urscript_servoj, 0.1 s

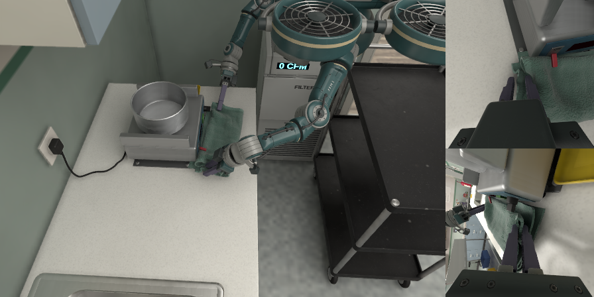R joints 90 -12 -137 60 -123 -16 128, 399 207 942, 18 85 -50, 14 -53 -84, 6. L joints 35 60 -11 50 83 -71 -41, 420 483 932, 55 -21 -81, -17 -98 14, 20. Torso joints 583. Camera 338 1072 1796, 4 -62 -79, -100 -5 0
servoj([1.5778, -0.2090, -2.3920, 1.0401, -2.1510, -0.2876, 2.2404]) # right
rq_move(236) # right
servoj([0.6179, 1.0531, -0.1987, 0.8641, 1.4453, -1.2408, -0.7106]) # left
rq_move(190) # left
set_torso([0.583])

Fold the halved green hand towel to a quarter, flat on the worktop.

servoj([1.5785, -0.2092, -2.3928, 1.0407, -2.1507, -0.2874, 2.2422]) # right
rq_move(233) # right
servoj([0.6626, 1.0459, -0.2094, 0.8056, 1.4361, -1.2552, -0.7500]) # left
